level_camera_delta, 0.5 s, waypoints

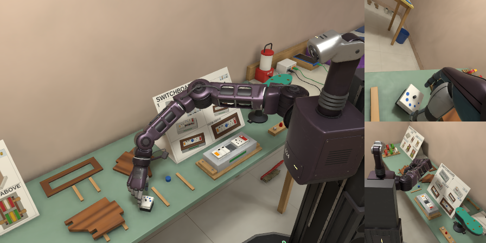R -160 871 718, 0 100 0, -24 0 -97, 37, tips 13 5 105, 12 73 105, 5 36 62, -8 33 55, -18 33 50. Base. Camera 1713, -1 60 80, 100 2 0

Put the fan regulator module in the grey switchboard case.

R500525500500501500486t500509500i500489500m500500499r500500500l500500500 B500500500
